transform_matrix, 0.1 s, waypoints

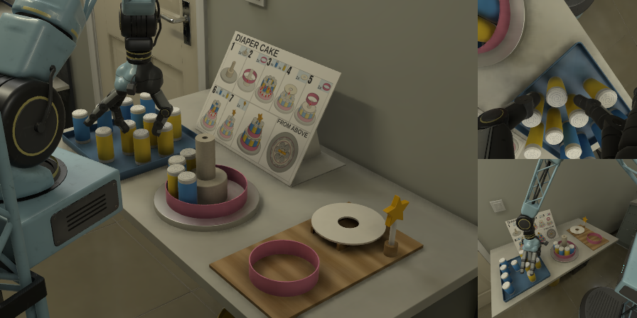R 619 261 111, -3 4 -100, -46 89 5, 58, tips 0 -42 176, 30 124 157, 0 39 178, -30 125 157. Base. Camera -499 -827 839, 72 51 -47, 57 -82 0
matrix: -0.887 -0.460 -0.030 0.619 -0.461 0.886 0.045 0.261 0.006 0.054 -0.999 0.111; gripper: 0.058; thumb: 0.000 -0.042 0.176; index: 0.030 0.124 0.157; middle: 0.000 0.039 0.178; ring: -0.030 0.125 0.157
base: 0.000 0.000 0.000

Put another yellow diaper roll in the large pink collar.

matrix: -0.886 -0.463 -0.031 0.619 -0.464 0.885 0.046 0.261 0.006 0.055 -0.998 0.099; gripper: 0.041; thumb: 0.000 -0.033 0.176; index: 0.030 0.124 0.158; middle: 0.000 0.032 0.178
